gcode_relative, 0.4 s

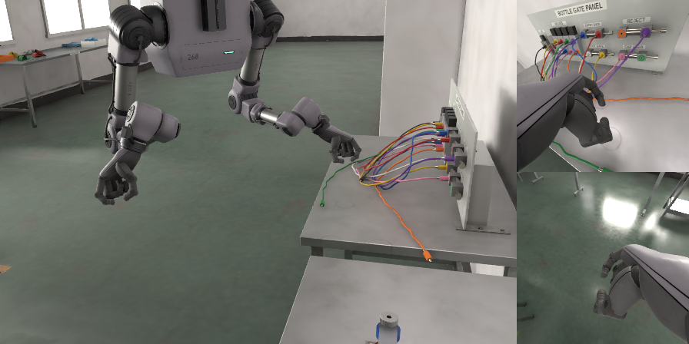R 267 -391 217, 53 -9 -85, -64 -69 -33, 12, tips 15 28 108, 23 65 109, 5 43 74, -11 40 66, -27 38 60. L 280 370 150, 41 -7 -91, -12 -99 2, 11, tips 15 -28 108, 22 -64 110, 5 -43 74, -11 -40 66, -27 -37 60. Base. Camera 1391 -732 710, -78 52 -35, 57 82 -4

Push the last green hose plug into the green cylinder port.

T2 G91 G1 X-49.9 Y-34.7 Z-71.2 A-0.3 B3.2 C-20.7 S11.3
